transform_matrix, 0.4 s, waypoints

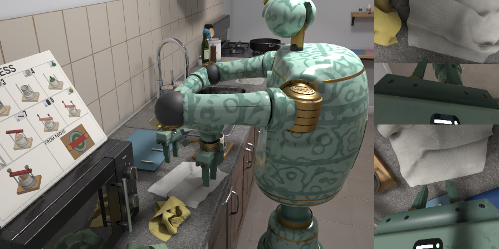R 461 -53 75, -2 0 -100, 35 94 0, 44. L 295 74 66, 1 1 -100, -32 -95 -1, 43. Base. Camera 128 1126 726, 20 -90 -39, -98 -21 -4
right matrix: -0.937 0.350 -0.016 0.461 0.350 0.937 0.002 -0.053 0.016 -0.004 -1.000 0.075; gripper: 0.044
left matrix: 0.948 -0.319 0.011 0.295 -0.320 -0.948 0.008 0.074 0.008 -0.011 -1.000 0.066; gripper: 0.043
base: 0.000 0.000 0.000

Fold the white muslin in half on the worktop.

right matrix: -0.937 0.349 0.001 0.469 0.349 0.937 0.009 -0.038 0.002 0.009 -1.000 0.041
left matrix: 0.945 -0.328 0.008 0.299 -0.328 -0.945 -0.007 0.041 0.010 0.004 -1.000 0.042
